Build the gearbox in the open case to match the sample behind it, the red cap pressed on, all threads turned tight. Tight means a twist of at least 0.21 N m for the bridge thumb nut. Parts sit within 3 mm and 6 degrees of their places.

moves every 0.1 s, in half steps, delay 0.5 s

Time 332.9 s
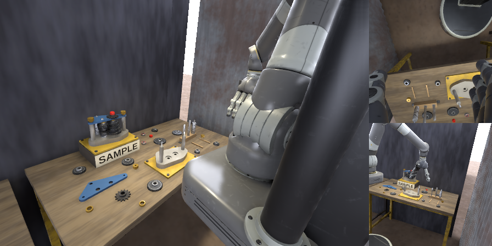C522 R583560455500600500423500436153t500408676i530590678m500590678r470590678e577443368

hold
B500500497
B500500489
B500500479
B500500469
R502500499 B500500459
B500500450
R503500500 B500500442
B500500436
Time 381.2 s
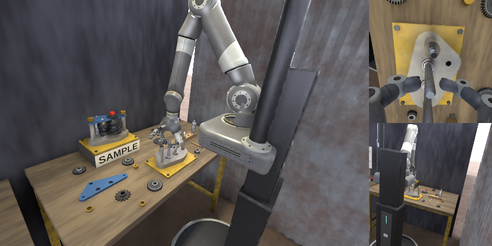C522 R490614455496600504422495563029t500473658i530622659m500525660r470623659e522449440

R570534582496510495500
R575558568498508497500
R577574552
R576584537500502497500
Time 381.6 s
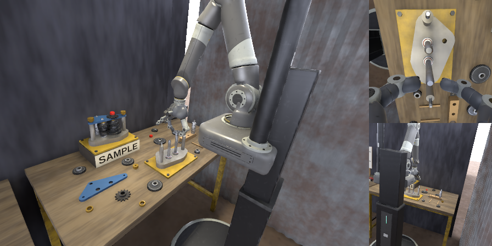C522 R501600468496600503428495569033t500471658i530625657m500527660r470624657e540442441

R571590526
R563592520
R551586514
R530568507
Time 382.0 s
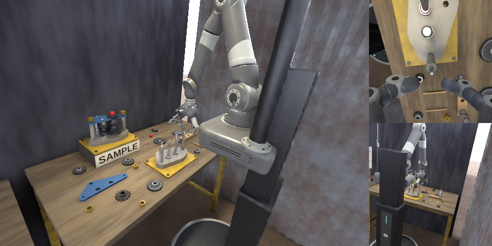C522 R517609484499600500433499574035t500470658i530625657m500528661r470624657e541449459

R514546502
R504520499
R502504499500500500500
hold
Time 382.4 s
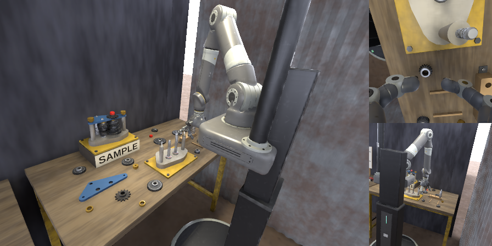C522 R532629490500600499433500574035t500470658i530625657m500528661r470624657e539464479

hold
R498512501502500499500
R498522501
R497522500
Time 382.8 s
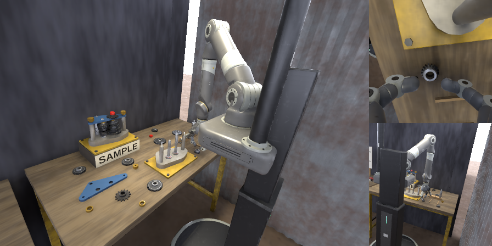C522 R535637490500600500433500574035t500470658i530625657m500528661r470624657e538470483

R498520501t500502500m500499499
R500518500m500498500
R500514500
Rm500499500
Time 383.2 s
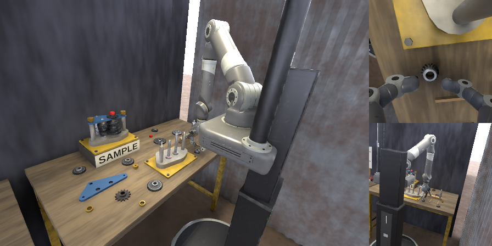C522 R535639490500600500433500575035t500470658i530625657m500528661r470624657e536472485

hold
hold
Rt500504500m500495500
hold
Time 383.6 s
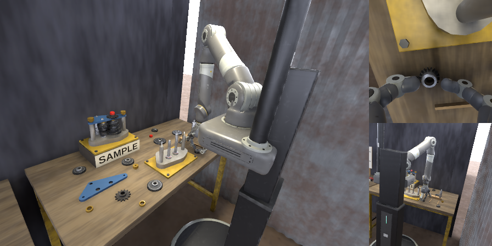C522 R534643490500600500433500575033t500471658i530625657m500527660r470624657e534476487

Rt500504500m500495500
Rt500501500m500495500
Rt500501499m500496498r500499501
Rt500506496i500496503m500489494r500494505
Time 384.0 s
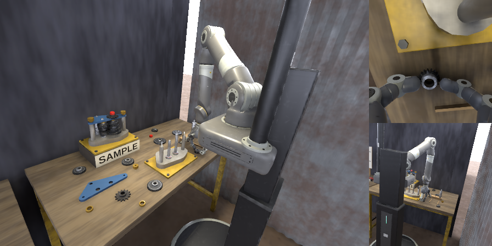C522 R535644490500600500433500575030t500472658i530625657m500525660r470624657e534476487

Rt500511494i500492506m500482490r500493506
Rt500511494i500492507m500482490r500492506
Rt500512494i500492506m500482491r500492506
Rt500512495i500492506m500482491r500492506
Ri500492506r500492505
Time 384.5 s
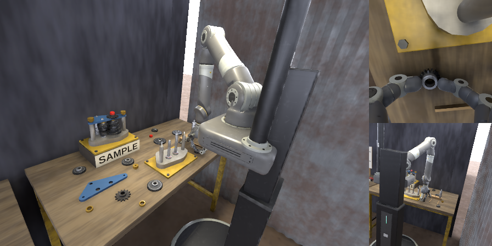C522 R535644490500600500433500575024t500474658i530625657m500521660r470624657e534476487

Ri500492505m500481491r500492505
Ri500492505r500492505
R500498500r500492505
R500492500i500494503m500481490r500492505
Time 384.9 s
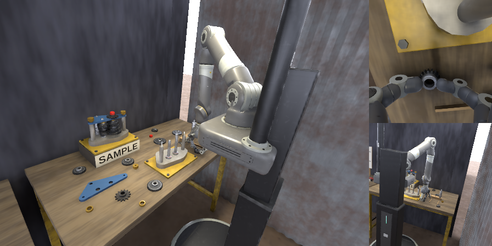C522 R535644490500600500433500575021t500475657i530615665m500520659r470615665e534476487

R498476497i500494503r500493504
R494454495
R486430488500498500500t500512493i500495502
R477408480500494500500
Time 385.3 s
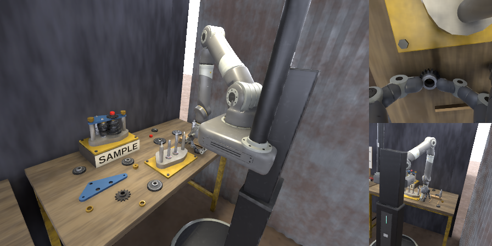C522 R535644490500600500433500575021t500476657i530606671m500520660r470605671e534476487

R468396474500494500500i500496502r500499500
R461394469500494500500
R455398464499492498500e541428396
R450402461497492500500r500498501e541442398
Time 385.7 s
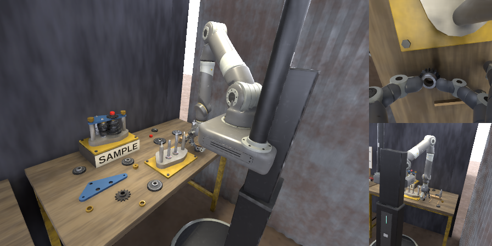C522 R533636490500600500433500574020t500475658i530600674m500519660r470598675e536466479

R441416452497492500500e527456407
R425438442497492500500
R415462434497492500500
R408482429497492500500
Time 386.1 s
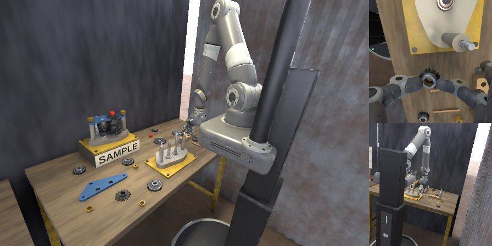C522 R526613484500600501430499571020t500475658i530596676m500519660r470596676e544448456

R412498429498492501500
R418512432498494501500
R437524447498496501500
R463534468
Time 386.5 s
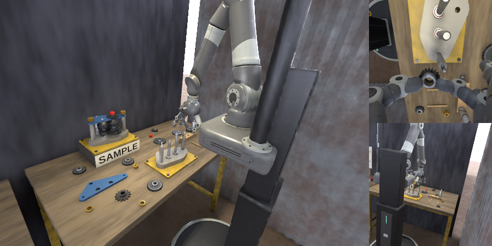C522 R511596472500600501425499567020t500475658i530595676m500518660r470595677e546440439

R485528487498498501500
R496512495
hold
hold
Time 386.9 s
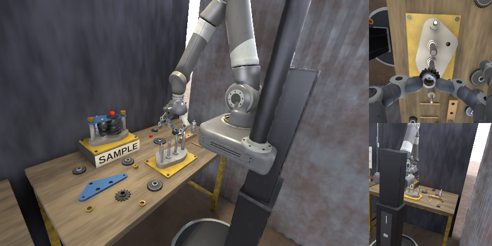C522 R493597457501600501422500563020t500475658i530595676m500518660r470595677e536443438

hold
R501504502498500497500
R501508502494500492500
R497512502494500489500
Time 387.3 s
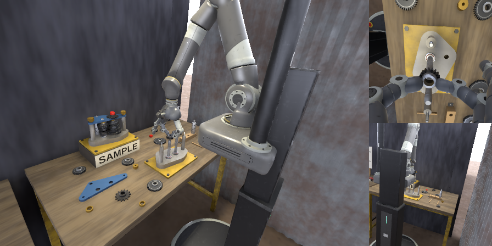C522 R489602454501600500421500562020t500475658i530595676m500518660r470595677e532445440

R497514502494500489500
R500514500
R502516499
R500520500
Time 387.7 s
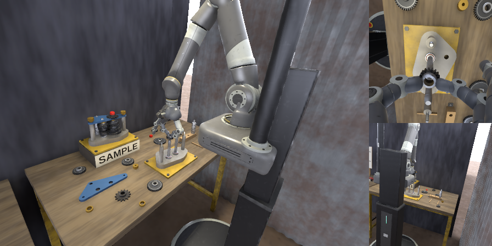C522 R490602454502600499421503562020t500475658i530595676m500518660r470595677e531446441

R500526500
R501540502
R501552502t500513493m500483491
R500560500
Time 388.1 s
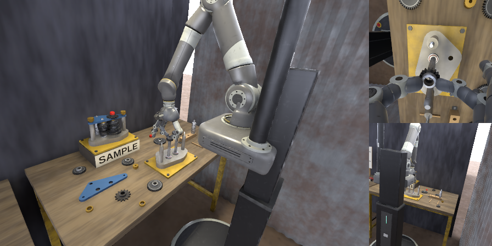C522 R489605454508600495422509562020t500475658i530595676m500518660r470595677e526449445

R500560500
R500556500
R500550500
R500536500
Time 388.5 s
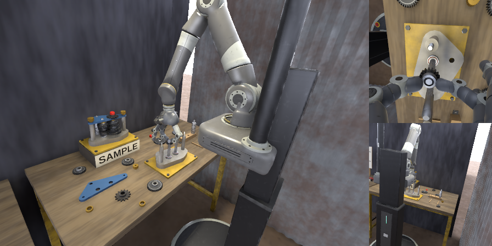C522 R490613454508600495422509562020t500475658i530595676m500518660r470595677e519454449

R500522500
hold
hold
R502502499
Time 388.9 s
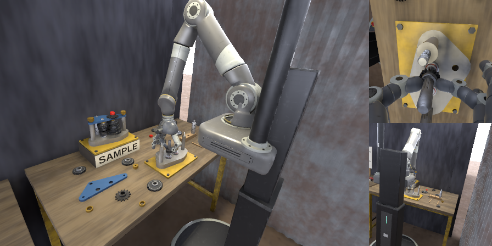C522 R489627455508600495422510562020t500476658i530595676m500519660r470595677e508463453

hold
Rt500510495m500487494
R500500500t500503498m500495498
Rt500499500m500501500
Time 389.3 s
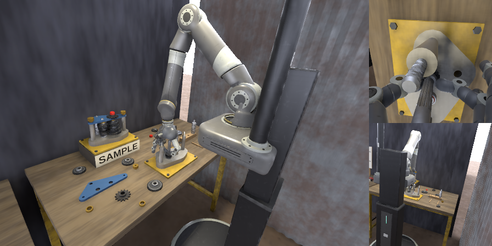C522 R489631455508600495422509562020t500476658i530595676m500519660r470595677e505465453

Rt500498500m500502500
Rt500496500m500504500
Rt500495500m500505500
Rt500495500i500514492m500507500r500515492
Rt500497500i500522487r500519490
R500498500t500499500i500523486r500519489
R500492500i500516489r500514490
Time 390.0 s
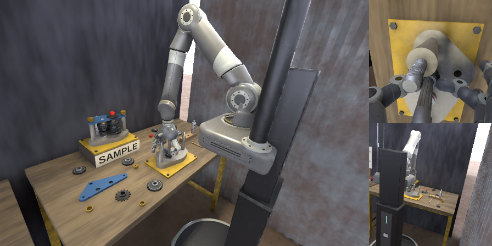C522 R489631455508600495422509562023t500474658i530595676m500520660r470595677e505465453

R503482500i500509492r500509493
R504466505500498500500i500506495
R506448511500494500500r500505496
R506428521500490500500r500505496
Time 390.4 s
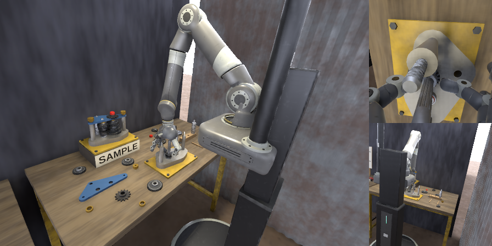C522 R489631455508600495422509562034t500470658i530614666m500527660r470612668e506465453

R500420533500492500500m500501500r500505496
R480430540500500500500r500504496
R459450549501504502500e534486509
R445478563501504504500i500501499e508508527
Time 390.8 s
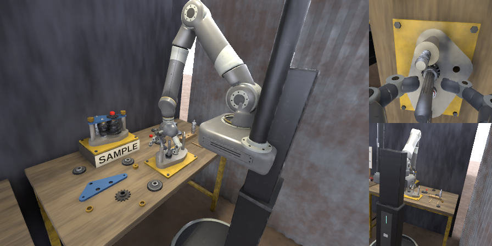C522 R490623456508600496420509560034t500470658i530624657m500527660r470619662e512459452

R443502577501498504500e485526539
R450526586502484503500e476542554
R459542594504472505500e479552564
R470550596502462506500e485556569
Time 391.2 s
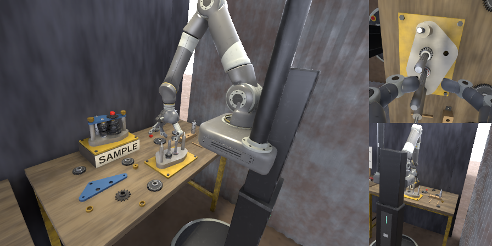C522 R486608464507600497419507558035t500470658i530624658m500528660r470623658e525451451

R479554597502456506500
R481558597502454506500
R483562593502456506500
R484562585502458506500
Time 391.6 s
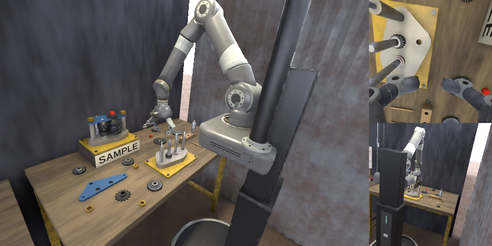C522 R475612483504600499413504549035t500470658i530623658m500528660r470624657e521460462

R486560574502464503500
R491552547501476502500
R495540524501488502500
R499520508
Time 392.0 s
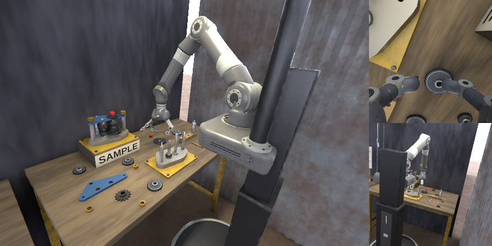C522 R470625504501600499401501517035t500470658i530623658m500528660r470624657e520475479

hold
hold
hold
R499502498
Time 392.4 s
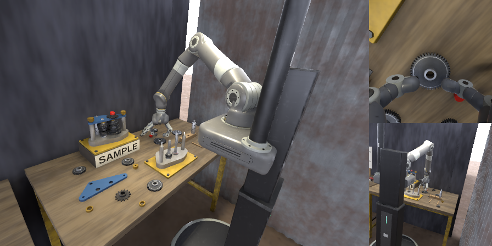C522 R468637516500600499400500498035t500470658i530623658m500528660r470624657e520488488

R499510498
R499520498
R497522500
R497520500
R500518500t500503499i500500499m500495498r500498502
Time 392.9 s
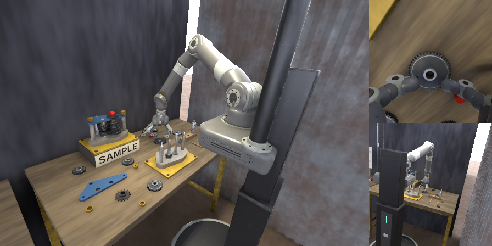C522 R468637516500600500400500497035t500470658i530623658m500528660r470624657e519488488

R501514502t500502500i500501499m500498500r500501500
R500508500t500505499i500500499m500493498r500497502
Rt500499500i500504497m500501501r500501499
Rt500500501i500505496m500501501
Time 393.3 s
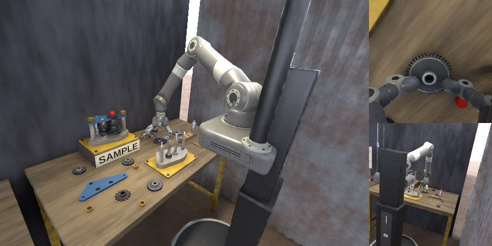C522 R468641516500600500400500498035t500470658i530623658m500528660r470624657e518492489

Rt500498501i500505496m500498502r500504496
R500500500m500496501
Rt500499500m500495500
R502500499502502499500m500495500
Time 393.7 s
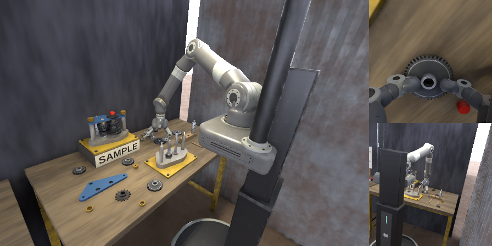C522 R468644516500600500400500498028t500472657i530620661m500524659r470622659e517493490

Rm500495500
R500500500500500500500t500501500m500499500
Rt500508497i500499500m500490494r500503498
Rt500514494i500496503m500481488r500499501
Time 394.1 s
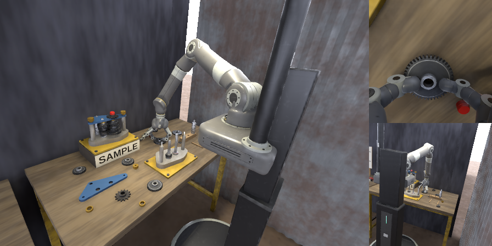C522 R468644516500600500400500497028t500471658i530624658m500522660r470620661e517493490

Rt500518491i500493506m500474483r500495504
R500500500i500493505m500475485r500491507
Rt500517492i500494504m500474485r500491507
Ri500495504r500492506
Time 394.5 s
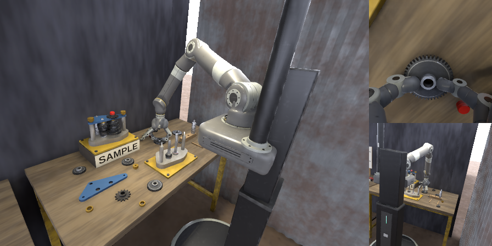C522 R468644516500600500400500498026t500471658i530623658m500520661r470620661e516493489

Ri500492505r500494504
R500500500i500492505m500474484
R500494500t500517491i500495503
R502486499i500496502r500497501
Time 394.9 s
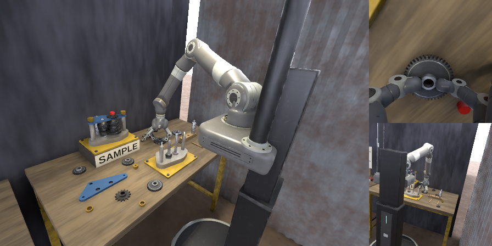C522 R468644516500600500400500498021t500474657i530613667m500518659r470615665e516493489

R504468492500502500500i500496502r500496502
R509446483501506502500r500495503
R522426466501512502500i500496502r500494503
R533414447500516500500
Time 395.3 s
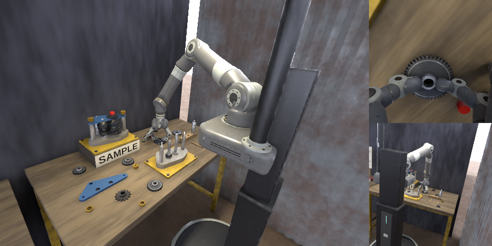C522 R468644516500600500400500498021t500474657i530605672m500518660r470607670e517492489

R538410438499518498500
R540414434499520498500i500497501r500497501
R542418433499522498500r500496501
R545420430499522498500
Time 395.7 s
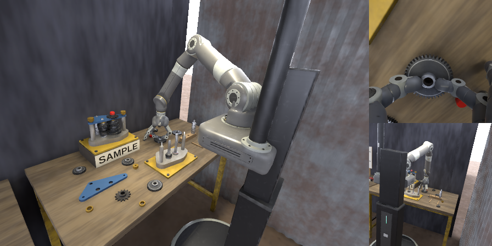C522 R470635513499600501400499502020t500474658i530601674m500517660r470603673e520482484

R545420428497522500500t500518489i500498501r500498501
R544424426497522500500
R549432422499522498500
R551444418499522498500
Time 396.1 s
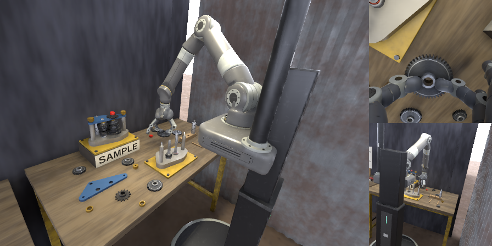C522 R478616499499600501401499516020t500474658i530597675m500517660r470598675e527462470

R546464425498520497500
R540484437498516497500
R524506459497510500500
R511520479
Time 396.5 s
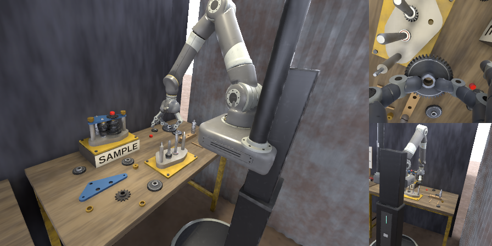C522 R488600483499600501406498533020t500474658i530595676m500517660r470595676e539447452

R506516491499502498500
hold
hold
hold
